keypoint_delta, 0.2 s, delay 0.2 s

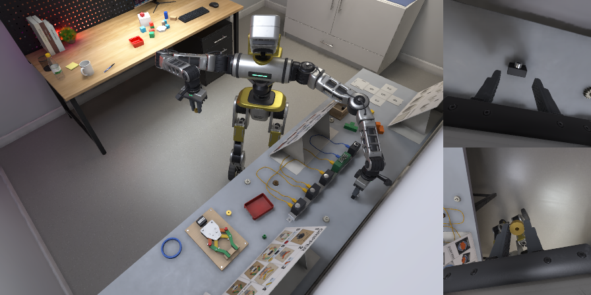R -165 956 1010, 0 100 0, -87 0 50, 25. L 603 1234 710, 0 100 0, -73 0 -68, 58. Base. Camera 1303, -4 78 63, 100 5 0

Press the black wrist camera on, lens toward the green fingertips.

R500500500479500513521499488 L500518501500500498500500498 B500500500
